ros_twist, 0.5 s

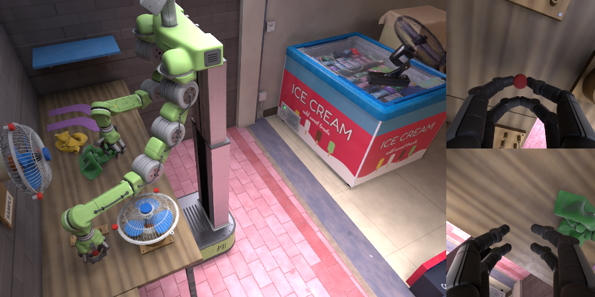R 379 -32 183, 0 0 -100, 65 -76 0, 35, tips 19 -25 146, 18 25 146, -18 25 146, -18 -25 146. L 555 429 93, 2 0 -100, -96 -27 -1, 14, tips 18 14 144, 18 -16 145, -18 -5 140, -18 4 140. Base. Camera 354 1164 1196, -32 -67 -68, -90 43 0

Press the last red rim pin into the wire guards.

right_twist: {linear: {x: 0.000, y: 0.000, z: 0.000}, angular: {x: 0.00, y: 0.00, z: 0.00}}
right_gripper: {position: 0.035}
right_thumb: {thumb_x: 0.000, thumb_y: 0.000, thumb_z: 0.000}
right_index: {index_x: 0.000, index_y: 0.000, index_z: 0.000}
right_middle: {middle_x: 0.000, middle_y: 0.000, middle_z: 0.000}
right_ring: {ring_x: 0.000, ring_y: 0.000, ring_z: 0.000}
left_twist: {linear: {x: -0.171, y: 0.167, z: 0.117}, angular: {x: 0.00, y: 0.00, z: 0.16}}
left_gripper: {position: 0.000}
left_thumb: {thumb_x: 0.000, thumb_y: 0.000, thumb_z: 0.000}
left_index: {index_x: 0.000, index_y: 0.000, index_z: 0.000}
left_middle: {middle_x: 0.000, middle_y: 0.000, middle_z: 0.000}
left_ring: {ring_x: 0.000, ring_y: 0.000, ring_z: 0.000}
cmd_vel: {linear: {x: 0.000, y: 0.000}, angular: {z: 0.000}}
